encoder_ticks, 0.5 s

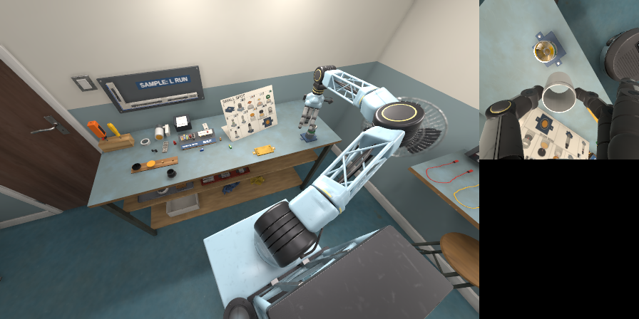R joints 83 70 76 74 -67 83 -147, 596 -609 195, 0 0 -100, -69 72 0, 54, tips 0 -40 176, 30 113 167, 0 38 178, -30 105 171. Torso joints 563. Base. Camera 7 170 858, 55 -27 -79, -43 -90 0
2994,2847,2912,2887,1288,2989,374,54,0,-40,176,30,113,167,0,38,178,-30,105,171,563,0,0,2048

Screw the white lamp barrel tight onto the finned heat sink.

2988,2875,2907,2791,1271,3008,240,39,0,-36,175,30,114,167,0,30,177,-30,105,171,563,0,0,2048
